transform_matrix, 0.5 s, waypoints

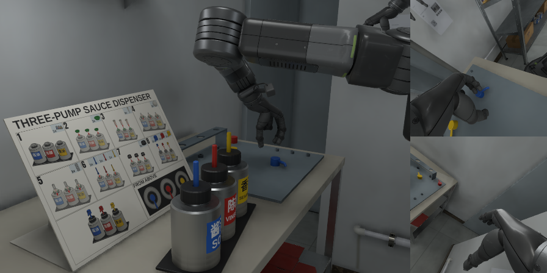R 631 -316 369, 0 0 -100, 83 56 0, 96, tips 15 -12 123, 21 106 124, 4 106 125, -13 107 122, -28 104 102. L 441 226 106, -1 0 -100, -20 98 0, 46, tips 15 -16 125, 23 -77 125, 6 -78 125, -10 -40 66, -22 -39 60. Base. Camera -482 796 421, 89 -36 -27, -37 -93 0
right matrix: -0.561 0.828 0.002 0.631 0.828 0.561 -0.001 -0.316 -0.002 0.001 -1.000 0.369; gripper: 0.096; thumb: 0.015 -0.012 0.123; index: 0.021 0.106 0.124; middle: 0.004 0.106 0.125; ring: -0.013 0.107 0.122; little: -0.028 0.104 0.102
left matrix: -0.980 -0.197 -0.006 0.441 -0.197 0.980 0.000 0.226 0.006 0.002 -1.000 0.106; gripper: 0.046; thumb: 0.015 -0.016 0.125; index: 0.023 -0.077 0.125; middle: 0.006 -0.078 0.125; ring: -0.010 -0.040 0.066; little: -0.022 -0.039 0.060
base: 0.000 0.000 0.000

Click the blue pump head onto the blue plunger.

right matrix: -0.561 0.828 0.003 0.631 0.828 0.561 -0.001 -0.317 -0.002 0.002 -1.000 0.369
left matrix: -0.938 -0.346 0.001 0.486 -0.346 0.938 0.002 0.171 -0.001 0.001 -1.000 0.059; middle: 0.007 -0.078 0.125; ring: -0.011 -0.040 0.066; little: -0.021 -0.039 0.060
